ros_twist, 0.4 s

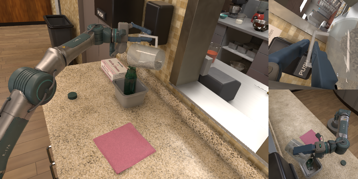R 801 333 375, 92 -40 0, -9 -21 -97, 13. Camera 304 -372 668, 44 69 -57, 87 -48 9

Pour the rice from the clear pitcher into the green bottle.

twist: {linear: {x: -0.087, y: -0.040, z: 0.016}, angular: {x: 0.28, y: -0.59, z: 0.15}}
gripper: {position: 0.000}
